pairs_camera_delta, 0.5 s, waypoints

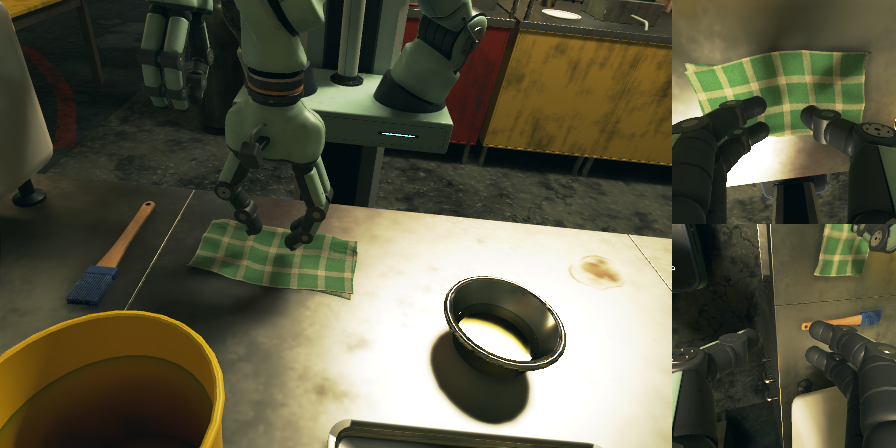R -224 -191 650, -12 92 38, -12 37 -92, 51, tips 0 -38 177, 15 36 178, -15 36 178. L -81 1 586, -9 79 60, -98 -17 8, 34, tips 0 29 177, 15 -28 178, -15 -27 178. Camera 1210, 9 -80 -60

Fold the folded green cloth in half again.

R: position x=+0 y=+0 z=+0 grip=+1 thumb thumb_x=+0 thumb_y=-1 thumb_z=+0 index index_x=+0 index_y=+0 index_z=+0 middle middle_x=+0 middle_y=+0 middle_z=+0 | L: position x=+1 y=+27 z=+19 rotation rx=+0.0 ry=-0.1 rz=+0.0 thumb thumb_x=+0 thumb_y=+1 thumb_z=+0 index index_x=+0 index_y=+1 index_z=+0 middle middle_x=+0 middle_y=+0 middle_z=+0
